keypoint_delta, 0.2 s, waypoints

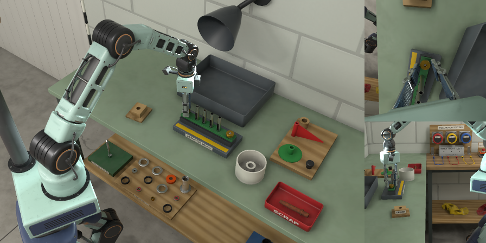R 9 1129 1180, 1 100 1, 15 -1 99, 38. Base. Camera 2025, -1 71 70, 100 1 0

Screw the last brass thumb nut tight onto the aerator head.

R501500500525500507470501493 B500500500
